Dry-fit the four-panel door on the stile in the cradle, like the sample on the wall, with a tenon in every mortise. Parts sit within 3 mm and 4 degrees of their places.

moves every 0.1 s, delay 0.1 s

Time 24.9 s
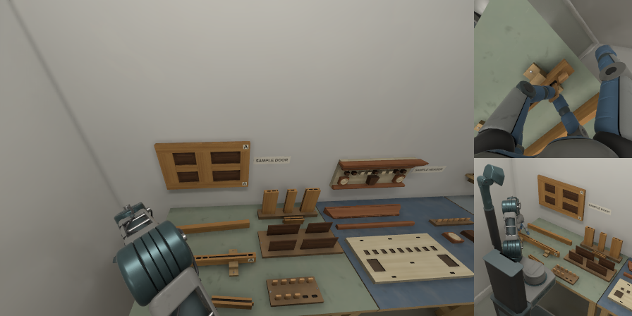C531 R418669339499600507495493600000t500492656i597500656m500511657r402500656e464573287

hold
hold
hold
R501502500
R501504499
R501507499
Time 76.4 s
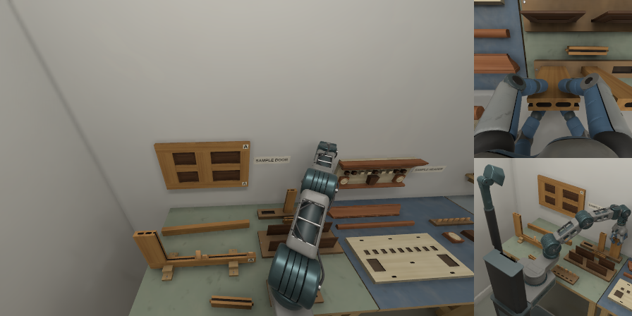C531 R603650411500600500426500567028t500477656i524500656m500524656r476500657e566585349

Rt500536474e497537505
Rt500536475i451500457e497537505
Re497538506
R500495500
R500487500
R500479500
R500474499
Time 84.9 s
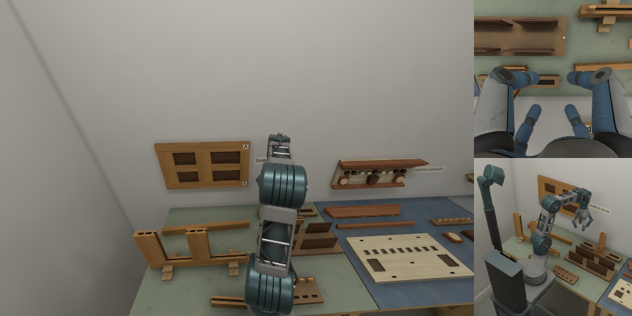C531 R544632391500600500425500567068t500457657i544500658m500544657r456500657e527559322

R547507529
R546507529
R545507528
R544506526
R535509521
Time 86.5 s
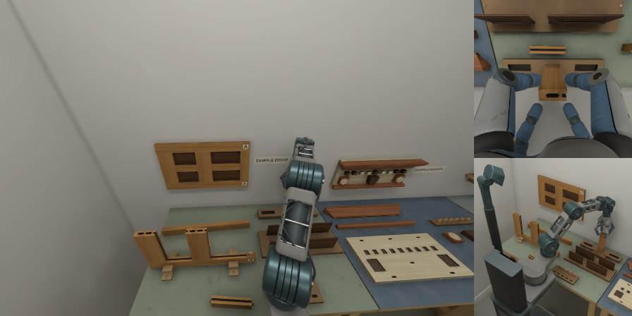C531 R574647410500600500426500567058t500462657i538500658m500539657r461500657e548572343

R500512500t500504500i495500500m500496500r504500500
R500507500t500504500i495500500m500496500r504500500
Rt500504500i495500500m500496500r504500500
Rt500504500i495500500m500496500r504500500
Rt500504500i495500500m500496500r504500500
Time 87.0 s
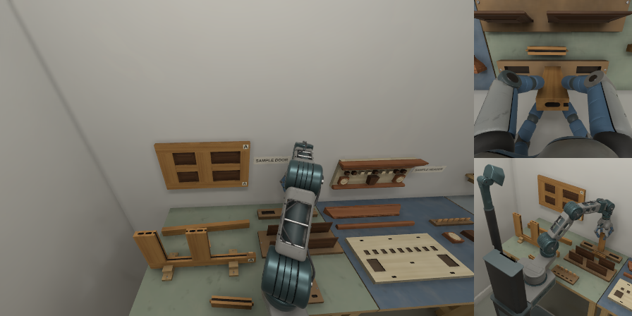C531 R574650410500600500426500567045t500468657i531500658m500533657r467500657e548572344

Rt500504500i495500500m500496500r504500500
Rt500504500i495500500m500496500r504500500
Rt500504500i495500500m500496500r504500500
Rt500504500i498500500m500496500r504500500
Rt500502500i500500499m500501500r501500500
Rt500514493i476500488m500477489r522500490
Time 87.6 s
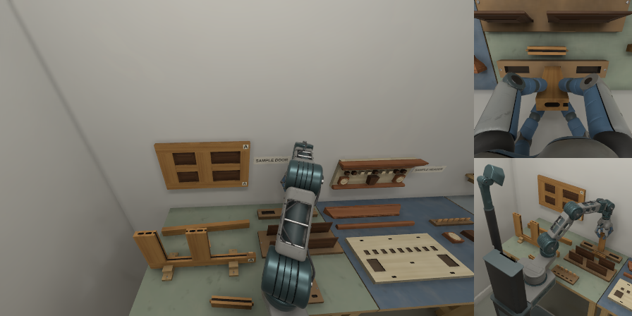C531 R574650410500600500426500567035t500474658i526500658m500528658r471500657e548572344

Rt500528483i456500469m500457471r542500472
Rt500537473i447500452m500446453r553500454
Rt500535475i449500454m500448455r551500456
Rt500534476
hold
Rt500533477
R501495500
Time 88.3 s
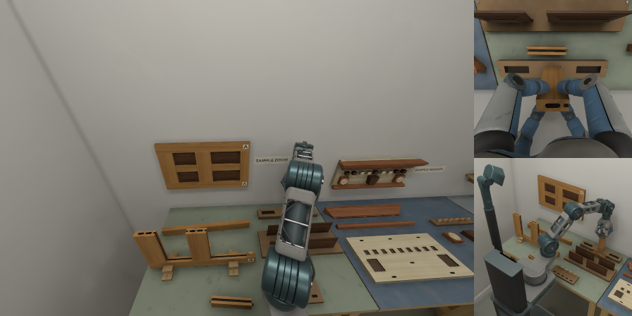C531 R574650410500600500426500567028t500478655i522500656m500525656r475500656e548572344

R501487500e498501499
R500478500e497499498
R499473500
R499467499
R498459497
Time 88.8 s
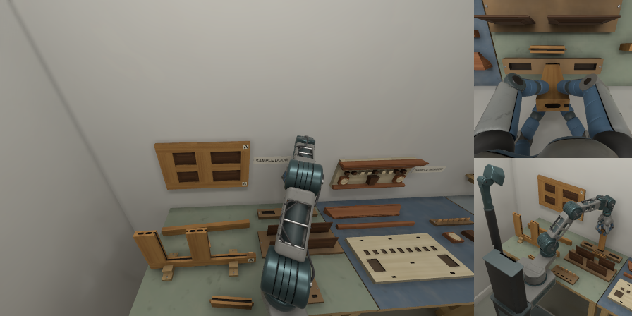C531 R574638410500600500426500567028t500478655i522500656m500525656r475500656e548571342

R490460488
R478471475
R467483465
R463490460
R464495459
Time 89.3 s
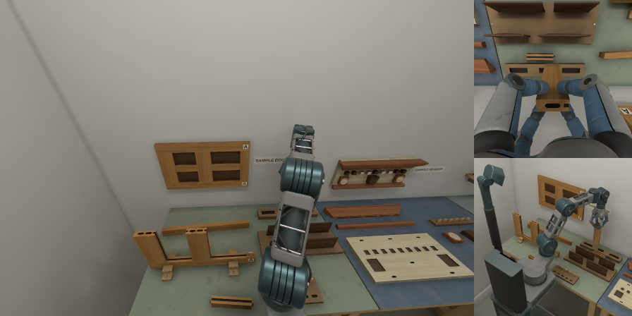C531 R562625396500600501426500567028t500478655i522500656m500525656r475500656e537561328

R464496459
R463495460
R463495460
R464495459e472494460
R464495459
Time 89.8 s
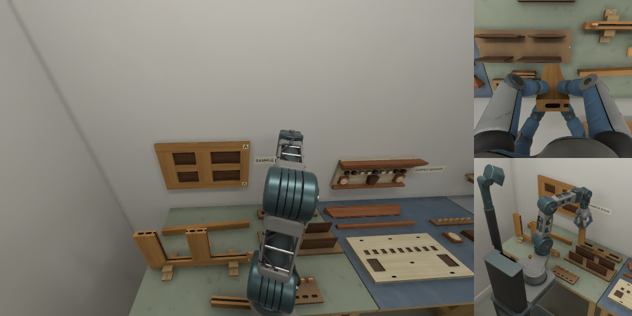C531 R540622372500600501426500567028t500478655i522500656m500525656r475500656e522554305

R463495459
R463495460
R464495460
R463495459
R467501463
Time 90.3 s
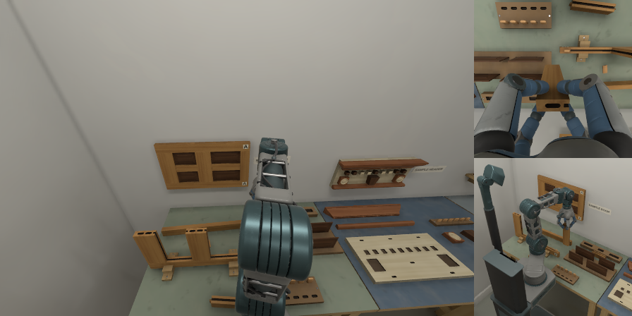C531 R522620353500600501426500567028t500478655i522500656m500525656r475500656e511555281

R473512470
R483520481
R493522492
R499517499
R500508501
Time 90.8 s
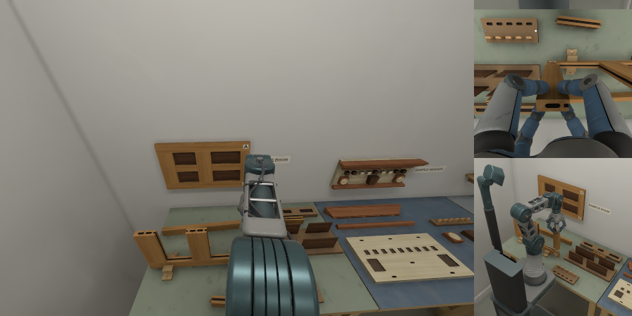C531 R514629344500600500426500567028t500478655i522500656m500525656r475500656e508556272

hold
hold
hold
R499503501500499500500
R498507502t500532478i450501455m500449454r550501456
R499509501
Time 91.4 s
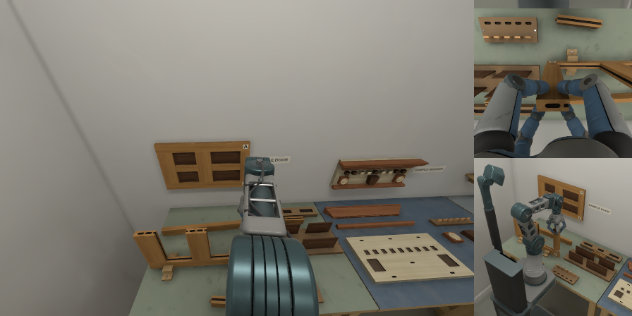C531 R514631344500600500425500566028t500478655i522500656m500525656r475500656e508556273

R500509500
R501509499
R502510499
R502510499
R501508499
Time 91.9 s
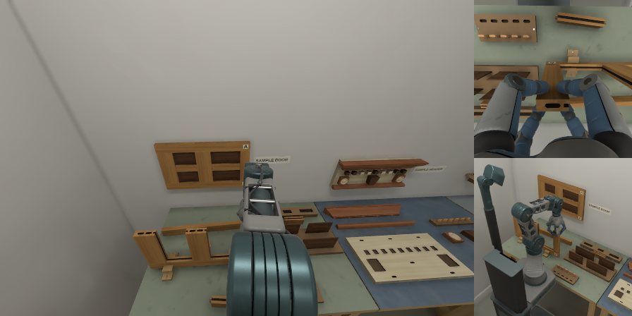C531 R514636344500600500425500566028t500478655i522500656m500525656r475500656e508556274

R501505499
hold
R500502500i450501456r550501456
hold
Rt500525485i458501470m500458469r542501470
R500501500t500509496i484500492m500484492r516500492
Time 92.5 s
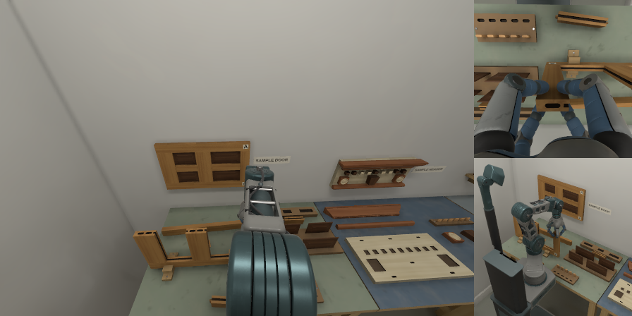C531 R514637344500600500425500566031t500476655i524500656m500526656r474500656e508556274

R500500500t500499500i501500500m500501500r499500500
Rt500497500i503500500m500503500r497500500
Rt500495500i505500500m500504500r496500500
hold
R500498500m500502500r498500500
R500490500
R500480500t500499500i503500500m500501500e497500497
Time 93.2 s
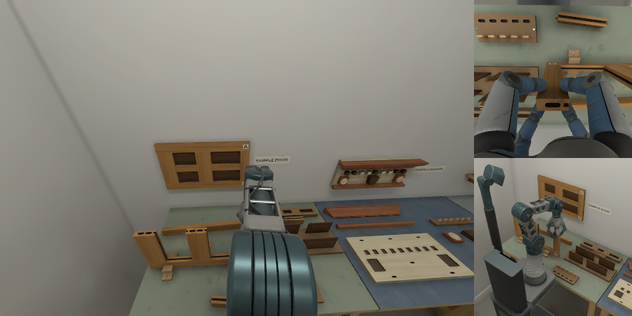C531 R514636344500600500425500566040t500472655i528500656m500530656r470500656e508556274

R502467501t500497501i504500500m500502500r498500500e497500497
R507461501t500496502i504500501m500502501r498500501
R525478503m500502501r498500501
R543501506t500498501i502500501m500502501r498500501
R550517508t500499500
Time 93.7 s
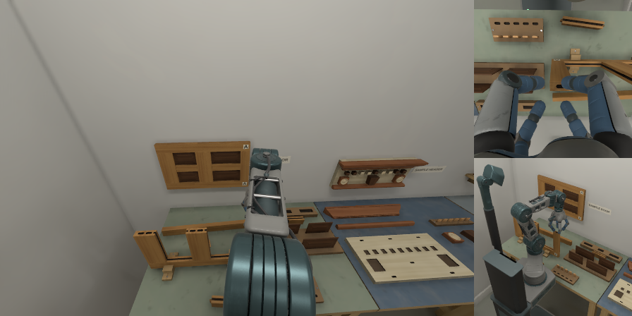C531 R524624346500600500425500566046t500468657i533500657m500533657r467500657e509556275

R548525509t500499500
R541532510500501500500
R534539511
R527545511
R522548511
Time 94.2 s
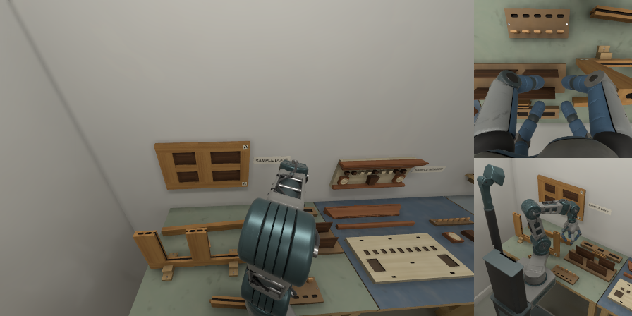C531 R545642351499600500426500567047t500467657i533500657m500533657r467500657e516554289

R519548512
R517545511
R511536507
R505526503
R501514501
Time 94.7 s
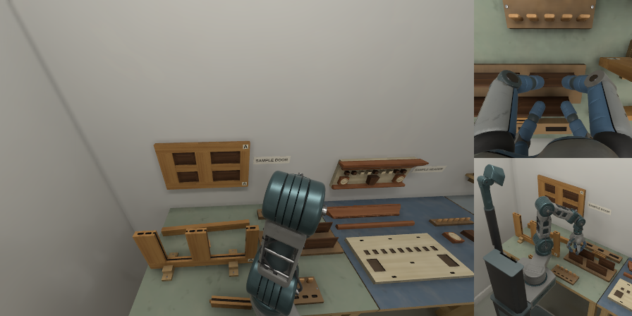C531 R552663355499600500425500567047t500467657i533500657m500533657r467500657e526554305

hold
hold
hold
R500507499t500505500i495500500m500495500r504500500
R500513498
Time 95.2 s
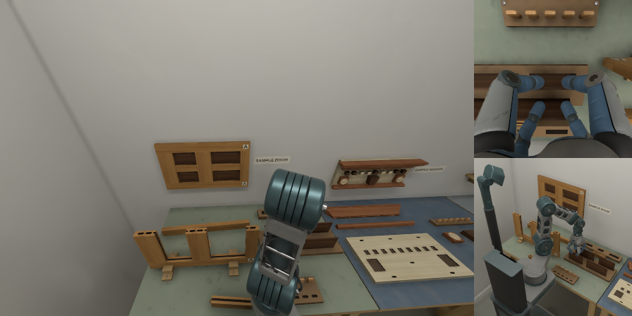C531 R552666355500600500426500567043t500469657i531500658m500531658r468500657e527554306

R501515499i495500500m500495500r505500500
R501514500t500505500i495500500m500495500r505500500
R500512500t500505500i495500500m500495500r504500500
R499508500t500505500i495500500m500495500r505500500
Rt500505500i495500500m500495500r505500500
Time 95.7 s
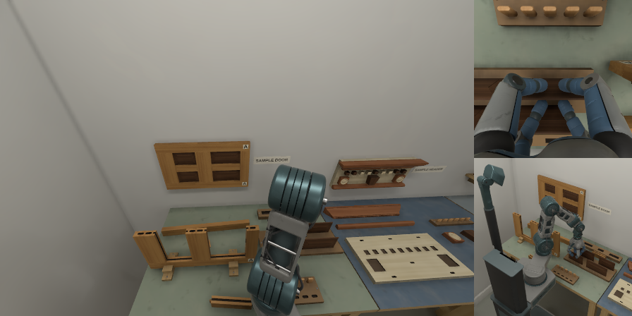C531 R552672355500600500426500567030t500476657i525500657m500525658r474500657e529555310

R500501500t500505500i495500500m500495500
Rt500505500i495500500m500495500r505500500
Rt500505500i495500500m500495500r505500500
Rt500505500i495500500m500495500
Rt500505500i495500500m500495500r505500500
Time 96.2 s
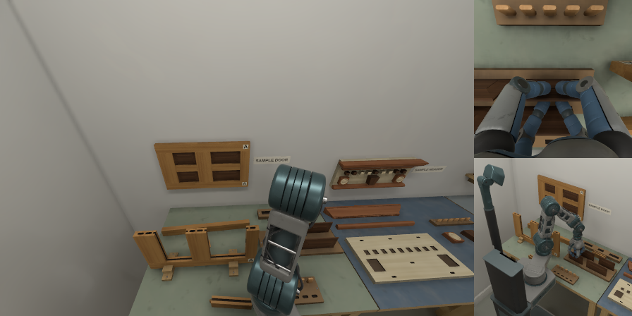C531 R552673355500600500426500567016t500483658i518500658m500518658r481500657e529555311

Rt500501500i495500500m500499500r505500500
Rt500499500i499500500r502500500
Rt500515491i478500486m500476486r521500487
Rt500530480i459500467m500457466r540500468
Rt500537469i450500448m500449448r549500450
Rt500536471i451500450m500450449r548500452
Ri451500449r548500451
R500498499
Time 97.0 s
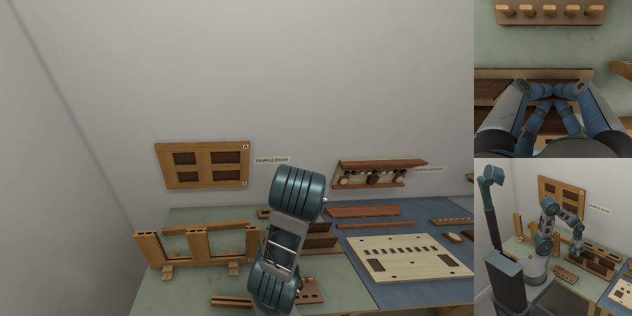C531 R552673355500600500426500567009t500487656i513500656m500514657r486500656e529555311

R500491499
R500482500
R500472500
R500465500e484498479
R498456500
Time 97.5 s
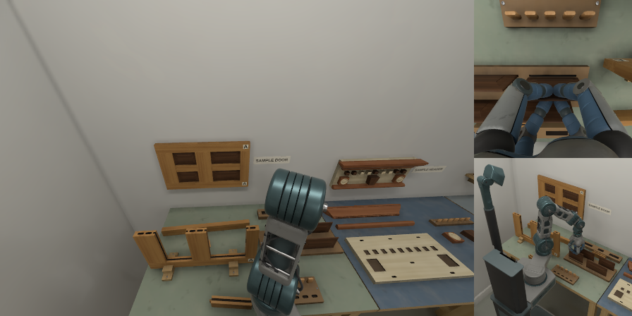C531 R552661355500600500426500567009t500487656i513500656m500514657r486500656e524554303

R494449501
R483451503
R470458504
R458466506
R452471507
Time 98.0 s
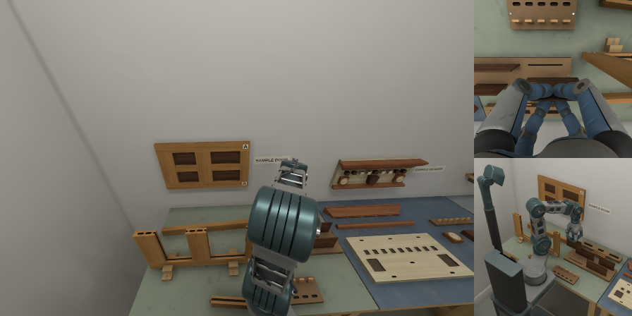C531 R540638356500600500426500567009t500487656i513500656m500514657r486500656e516554291

R451474507
R450475506
R450475505
R450476504
R450478499
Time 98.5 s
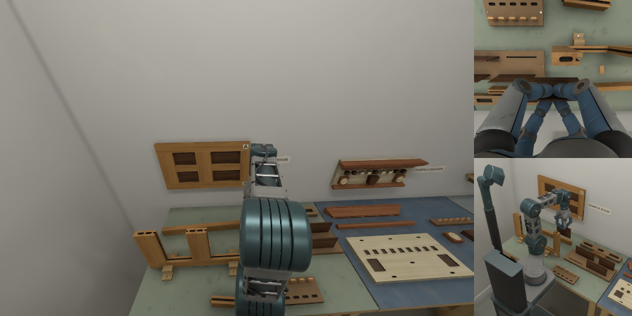C531 R514624359500600500426500567008t500487656i513500656m500514657r486500656e511554287

R449480494
R449482489500500500500
R449484486
R449484485e486499494
R449484485
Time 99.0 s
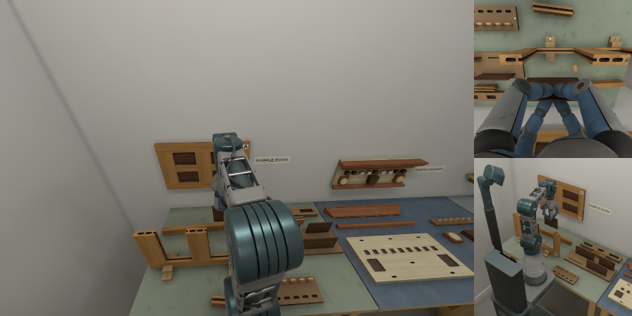C531 R486614354500600500426500567008t500487656i513500656m500514657r486500656e505554284

R449484485
R450484486
R450483486
R449482485
R449483485
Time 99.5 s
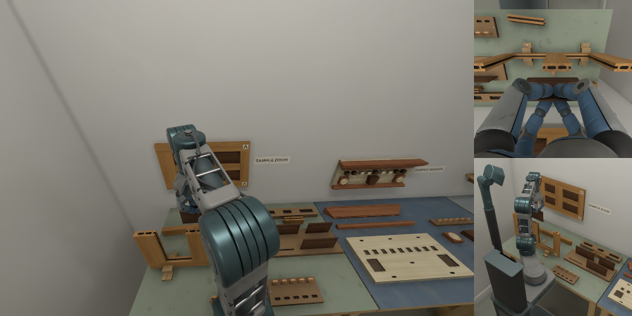C531 R458606346501600500426501567008t500487656i513500656m500514657r486500656e497554287

R450486485
R457497488
R466510490
R482518495
R495520498
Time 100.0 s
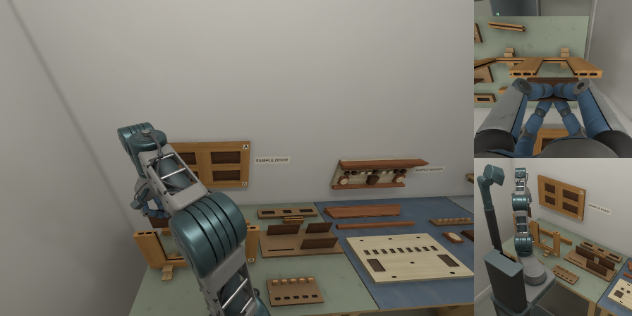C531 R438606340501600500426501567008t500487656i513500656m500514657r486500656e487556290

R501513501
hold
R500500500
hold
hold
R500502501
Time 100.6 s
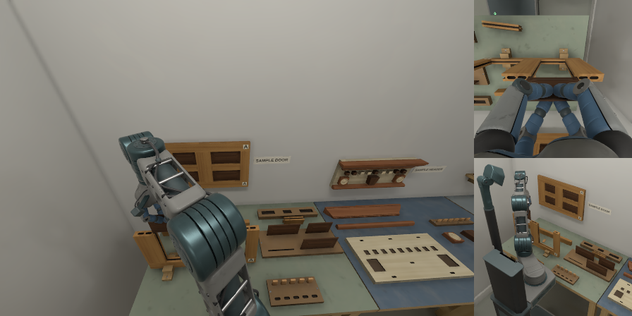C531 R438610340500600500426500567008t500487656i513500656m500514657r486500656e488556289

R500504502
R501504502
R501504501
R500504500
R500504500
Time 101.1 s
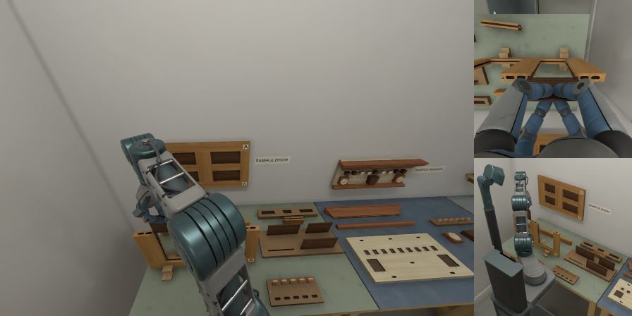C531 R438612340500600500426500567008t500487656i513500656m500514657r486500656e487556289

hold
hold
hold
R500510499
R500522499
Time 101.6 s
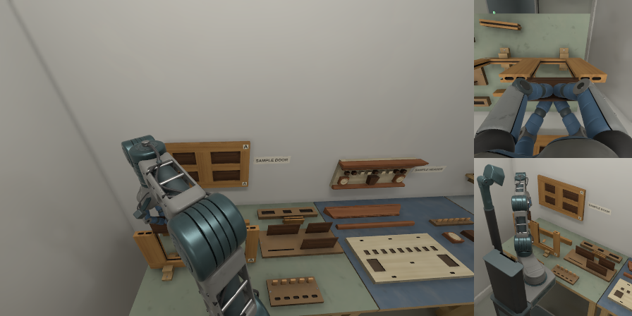C531 R438614340500600500426500567008t500487656i513500656m500514657r486500656e488556289

R500533500
R500541500
R501545500
R501546500
R501546500
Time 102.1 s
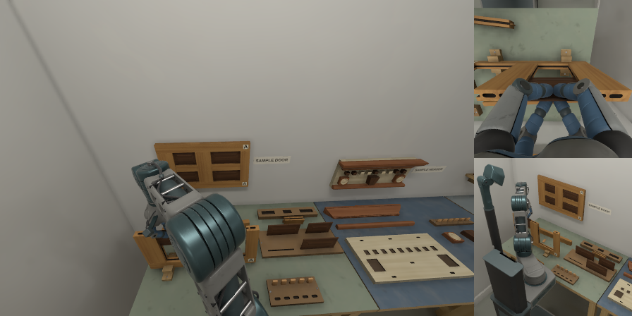C531 R438639340500600500426500567008t500487656i513500656m500514657r486500656e486557289

R500546500
R500543500
R501537500
R501527499
R501518500
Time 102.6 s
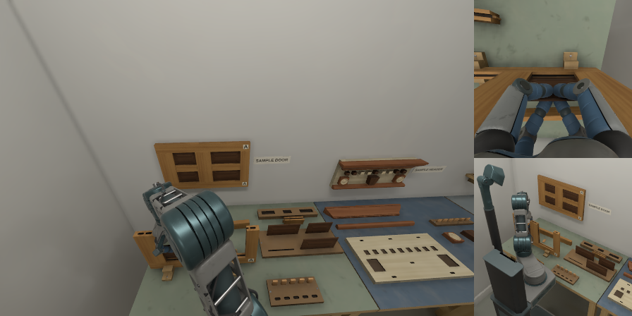C531 R438658340500600500426500567008t500487656i513500656m500514657r486500656e482559294

R500512500
R500510500
hold
hold
R503508500
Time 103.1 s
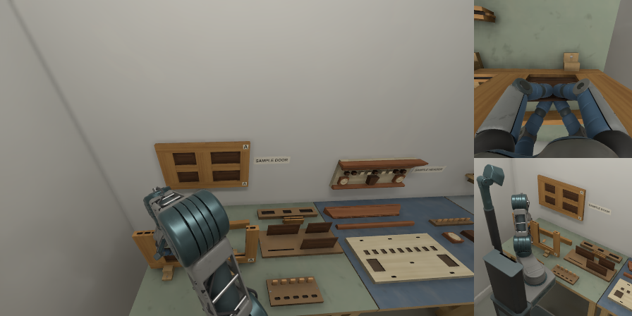C531 R437660341501600501426500567008t500487656i513500656m500514657r486500656e480560295

hold
R503506500
R503499500
R503490500e503498494
R502480500
R501472499
R501472500
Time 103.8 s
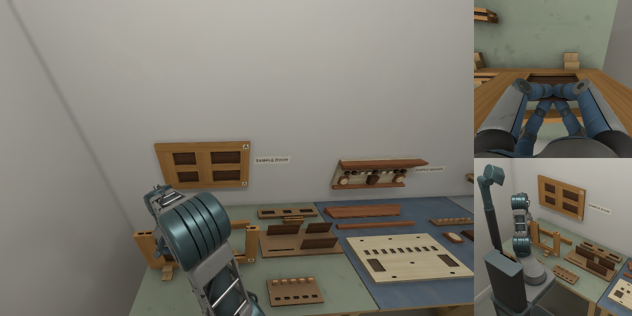C531 R438655340500600500426500567008t500487656i513500656m500514657r486500656e483558292

R501473501
R500472500
R500472500
R500473500
R500473500
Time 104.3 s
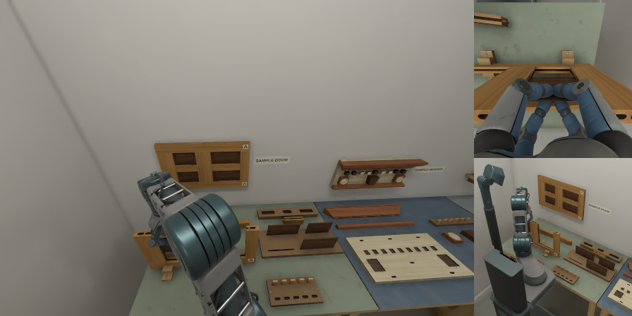C531 R438640340500600500426500567008t500487656i513500656m500514657r486500656e486557289

R500473500
R500473500
R500473500
R500473500
R500473500
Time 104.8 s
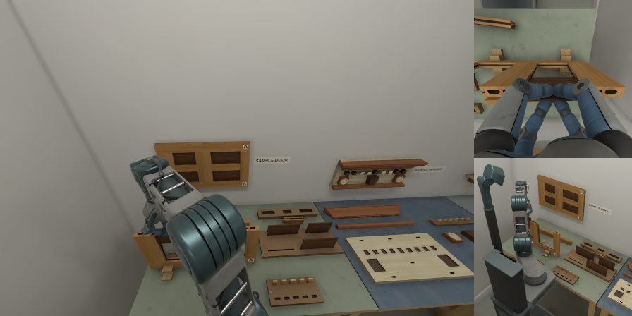C531 R438625340500600500426500567008t500487656i513500656m500514657r486500656e488556288

R501473500
R500473500
R500473500
R501471501
R505470502
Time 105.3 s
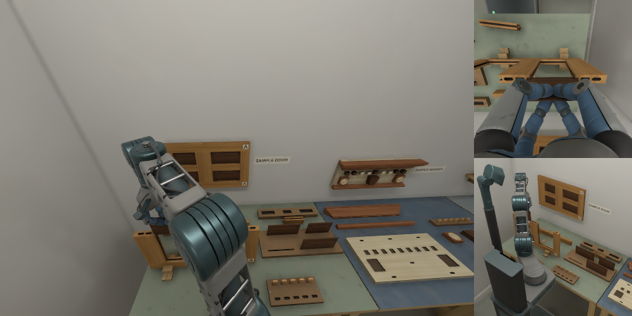C531 R438610340500600500426500567008t500487656i513500656m500514657r486500656e488556290

R521482506
R539497511
R549506515
R551511516
R551513515
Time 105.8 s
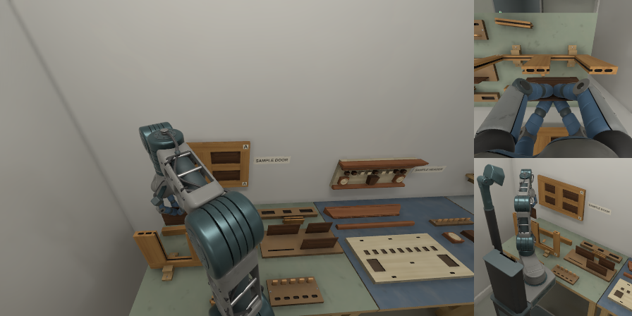C531 R458607346500600500426500567008t500487656i513500656m500514657r486500656e498554288

R552513515e517499492
R552512515e513500494
R551512515e513500497
R551512515e513500500
R552512515e512500502
